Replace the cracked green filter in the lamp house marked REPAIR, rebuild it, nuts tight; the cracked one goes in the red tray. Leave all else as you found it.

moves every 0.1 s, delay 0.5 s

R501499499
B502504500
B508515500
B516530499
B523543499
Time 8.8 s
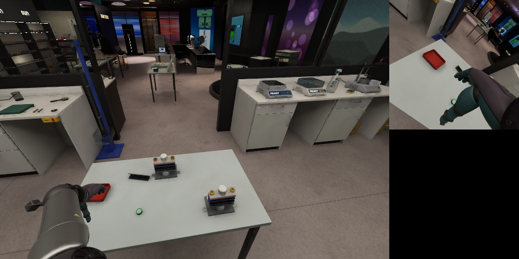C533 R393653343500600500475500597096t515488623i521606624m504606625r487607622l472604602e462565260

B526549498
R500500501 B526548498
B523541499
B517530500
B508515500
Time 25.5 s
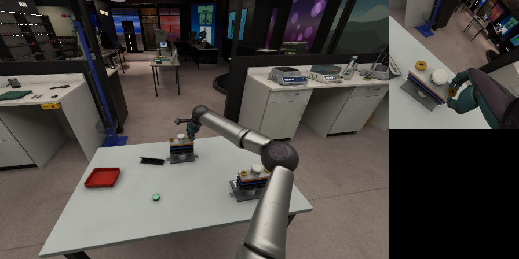C533 R494630428500600500490500599026t516527624i524568625m506568625r490540561l479540554e555575334

R501499498499472499500t502518495i498493497m500494497r500500497l501501497e527502495
R502499498500454500500t501513497i499494498m500495498
R502499499500443500500t500514496i499493498m500494498r500500497e552519496
R502499499500438500500t500516495i499491497m500493497r500500497l500500498
R502499500500438500500t500518494i498489497m500492497l500500498e542545508
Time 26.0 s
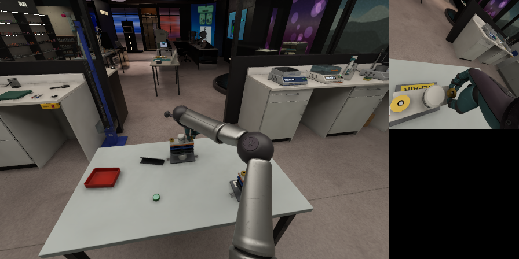C533 R494630428500600500548500588022t515527624i524565625m506565625r490540566l478539559e542572335

R502499500500439501500t500520493i498488497m499491496r500500497l500500498
R502499500500447501500r500500497l500501498
R502499499500459501500t500518494i499489497l500500498
R501499499500480501500t500508498i499495499m500496499r499500500l501500500
R501500499500501501500t500499500i500501500m501501500r500500502l500499501e501502501
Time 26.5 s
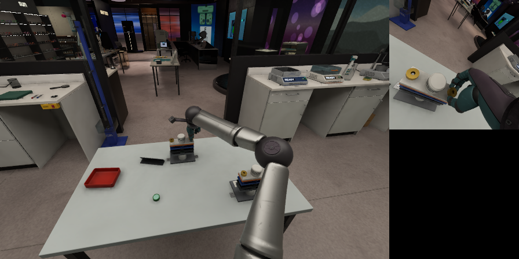C533 R494630428501600499480501598018t516531623i524565625m506564624r490540561l479540555e561580334

R500499499500525500500t500497500i500503500m501503500e501483492
R500499499500543500500t500497500m501503500l500500501
R499500498501554500500
R499500498501559500500i499501500e467453488
R499500499501561500500
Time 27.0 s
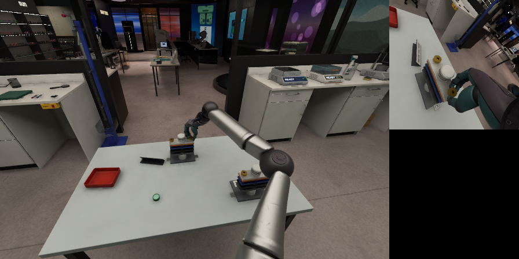C533 R494629428501600500428500569018t516531624i524565625m505564624r490540559l479540553e565592338

R500499500501563500500t499499501m500500501r500500502l500500502e447476503
R500499500501556500500t499503501m500497501r500500506l500499505
R499499499501544500500m500496501
R499499499501523500500t500501500m500499500
R500500499500500500500t502510497i500495499m500497498r499501499l501500500
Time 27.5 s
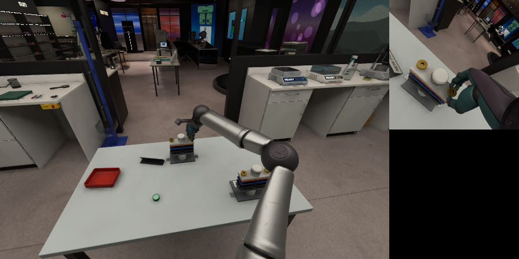C533 R494630428501600499486501599024t516528624i524568625m507567624r490540561l479540555e556575334

R501500499500476500500t503519493i499490498m499493496r500500497l501500497e523502496
R501500499499457500500t503525491i499488497m499490495
R501500499499445500500r500500497e551517495
R502499500500439500500i499489497m500490497r500500497l501501497
R502499500500438501500e547542507
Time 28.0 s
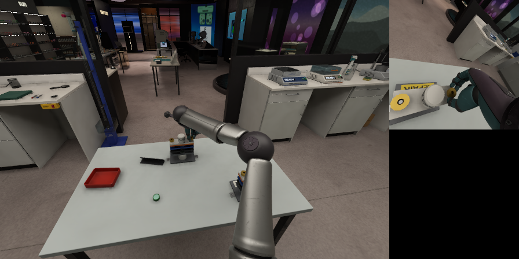C533 R494629428500600501549499587023t514528625i523568625m507565626r490540566l478539559e542571335

R501499500500438501500t500522492r500500497
R501499500500445501500m500490496r500500497l500500498
R501499500500455501500e507543515
R501500499500470501500
R501500499500484501500r499501498l500501498
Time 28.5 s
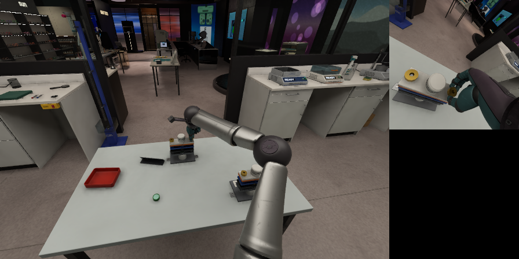C533 R494630428501600499493501600017t516532624i524565625m506563624r490540562l479539556e556575333

Rt498515495i499492498m500493497
Rt498517494i498491497m500492497
Rt499519493i498490497m500491496r500501499l500501499
Rt500521492i498488496m500489496r500502499
R500499499500505500500t500511497i499494499m500494498r500501500
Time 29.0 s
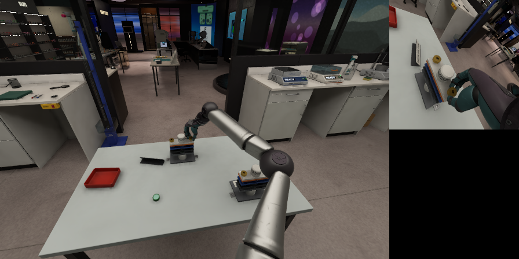C533 R494630428501600500427501568017t516532624i524565625m506563625r491540559l479540553e564593339

R500499499500513500500t500499500i501500500m500500501r500499501l500499500
R500499499500527500500t500498500i500502500m500502500r500499501
R500500498500541500500t500496500i500504500m500504500e496463485
R499499498500553500500
R498499498501559500500i500503500e469453487
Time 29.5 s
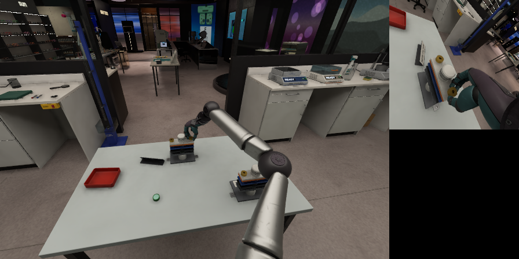C533 R495630428500600500423500564017t515532624i524565625m506564625r490541556l478541551e564594340

R498499499501562500500
R499499499501562500500i500502500e448473501
R499499500501557500500t500504500i500497500m500496500r500499509l501499509
R499498500501546500500
R499499499501528500500t500499500m500496500
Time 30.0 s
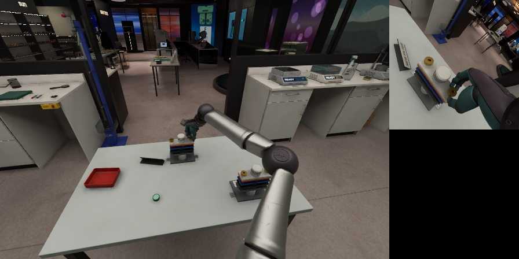C533 R494630428501600499465501594025t515528624i524569625m506568625r490541557l478540551e560579334

R500499499501505500500i500497500m500497500l500500502
R501499499500482500500t501498500i500497500m501500500e519502497
R501499499499460500500m500501500
R501500498499446500500t501503499i499500500m500498499e550514495
R501500498500440500500t501512497i499496499m499493498r500501498l500500498
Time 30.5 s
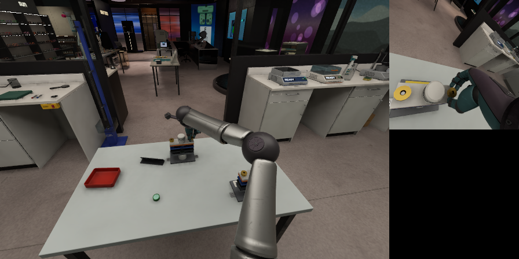C533 R494630428500600500544500590022t514529624i524567625m506565625r490540565l479539559e541571335

R501499499500438501500t502521494i498492498m500489496r500500497l501500497e548539506
R501499499500439501500t502523492i498488496m500488495
R500499500500444501500t502521493r500500497l501501497e522553518
R500499499501454501500t502521493i499487496m499488495r500500497
R500499498501470501500t501513496i499492498m500493497r500500499l500500499
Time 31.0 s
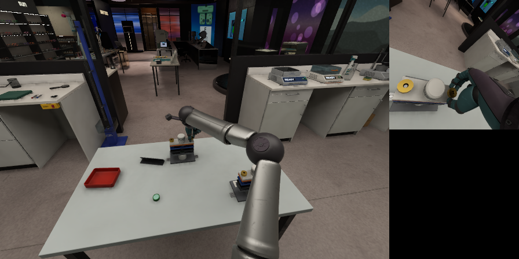C533 R494630428501600499505501600022t515528624i524566625m506564625r490540566l479539560e555574333

R499499497500493501500t500502499i500499500m500499500r500500501l500499501
R499499497500516500500t500498500i499502500m501503500r500500502
R499499497500537499500t501497500i500504500m500504500e495467487
R499499497500550499500l500500501
R499499498500558500500i500502500e470452486
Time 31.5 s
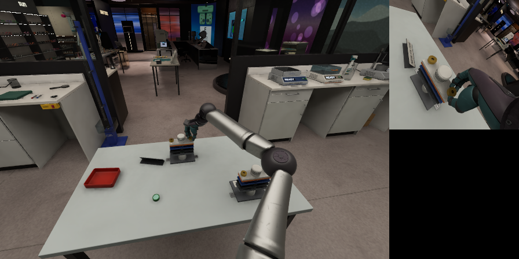C533 R494630428500600500431500573017t515532623i524565625m506561624r490540561l479540555e564592338

R499499500501562500500i500499500
R500499500501563500500e448468499
R501499500502560499500t500502501i500496500m501500500r500500503l500500503
R501498500502549499500i500496500m500501500
R501498500501533499500l500500502
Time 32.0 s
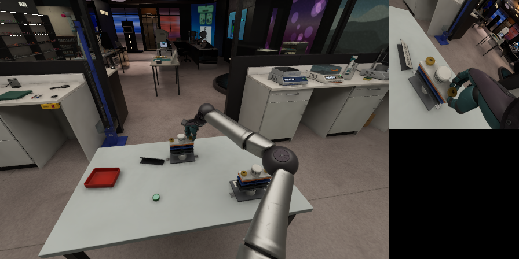C533 R494629428501600499461501592024t515529623i523569625m506567625r490540563l479539557e561579334

R501498499501510499500t500501500i500501500m500499500e490502503
R502499499500487499500t501510497i500496499m500494498r500501498l500500498
R502499499500464500500t501516495i499494498m500491497r500500497l501500497
R503499499500449500500t501513496m499494498e549510493
R503499499500440500500t500514495i499494498m500494498r500500497l501501497
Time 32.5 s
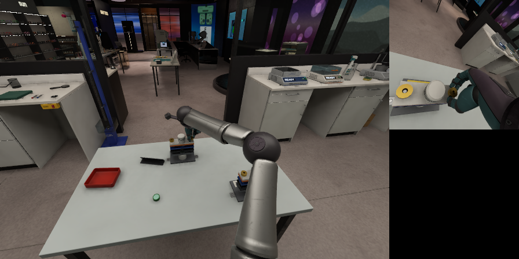C533 R494630428500600500543500590022t515529624i523566625m507568625r490540566l479539560e541571335

R503499499500438500500t500516495i499492498m500493498r500500497e551537505
R502499500500438500500t500518493i499490497m500492497l501500498
R502499500500441501500t500520492i499489496m499490496r500500497l500500498
R502499500501451501500i498489497l500500498e512546517
R502499500501466502500t500515495i499492498m500492498
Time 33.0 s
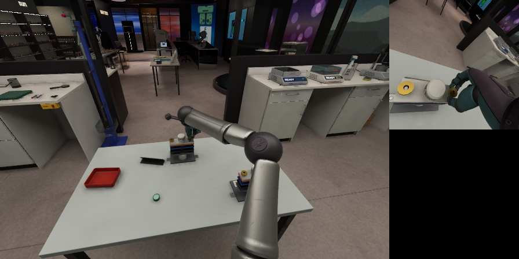C533 R494630428501600499509500600019t516532624i523565625m506565624r490540563l479539557e554573333

R501498500501489501500t500504499i499498500m501498500r500500501l500500501
R501498500500511500500t500499500i500501500m501502500
R500499499500533500500t500497500i500503500m500504500e497471488
R500499499500548500500
R499499498501557500500m500502500e474452485
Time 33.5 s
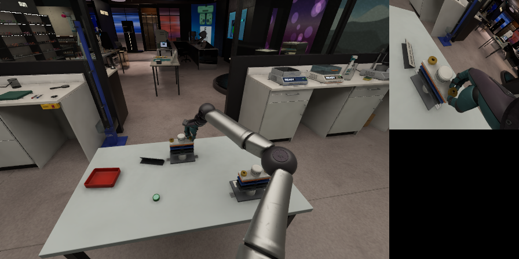C533 R494630428501600500437501577017t516532623i524565625m506565624r491540560l479540554e564588337

R498499499501560500500m500499500
R498499499501562500500i500499500m500499500
R499498500501561500500t499502501i500496501m500496501r499500505l500499505e445480504
R500498499501551500500t499502501
R500498499501537500500i500496500m500496500
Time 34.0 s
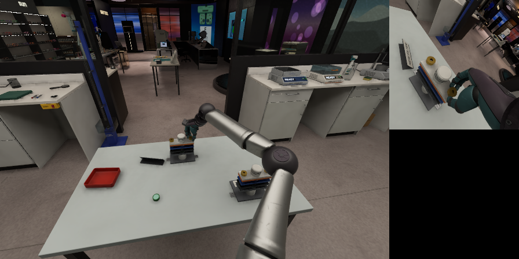C533 R494629428501600499451501587024t516529624i524568625m506568625r491540561l479540555e563584335

R500499499501514500500t500504499i499498499m500499499
R500499499500491500500t502514496i499494498m500495498r500501498l501501498
R501500499499468500500t503522492i498490497m500491496r500500497e531503494
R502499499499451500500t503523491i498489496m500490495l501501497
R502499499500442500500t502520493m500491497r500500497l501500497e553521497
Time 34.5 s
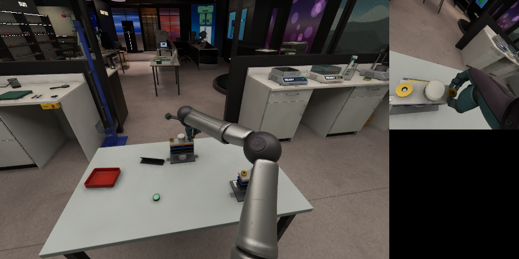C533 R494630428500600500541500591021t515529625i524565626m506565626r490540565l478539559e542570334

R502499499501438500500t501521492i498488496m499491496r500500497
R501499499501438500500l500500498e543546511
R501499500500440501500r500501497l500500498
R502499500500450501500l500500498
R501499500500462501500t499515495i499491497m501494498r500501497l500501498
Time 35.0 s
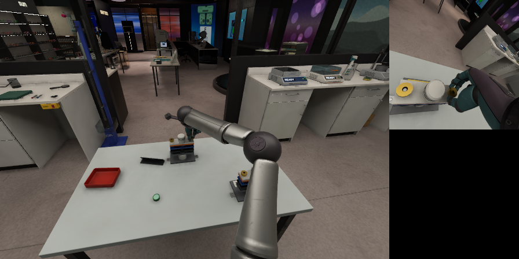C533 R494630428500600499512501599017t517532624i524564625m506563624r490540563l479540557e553572333

R501499499501477501500t499516494i499490497r500501497l500501498
Rt499518493i499489496m500493497
R500499499500496500500t500520493m500492497l500501499
Rt499514496i498492498m500494498r500501499l500501499
Rt499513496i498492498
